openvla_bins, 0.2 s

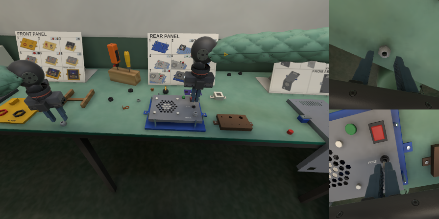R 134 -47 615, 0 75 66, 100 3 -3, 5. L -457 37 597, 0 75 66, 98 -13 15, 36. Base. Head 3 41. Camera 468, 0 -75 -66

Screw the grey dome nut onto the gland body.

129 131 131 128 128 128 14 128 128 128 128 128 128 83 128 128 128 128 128
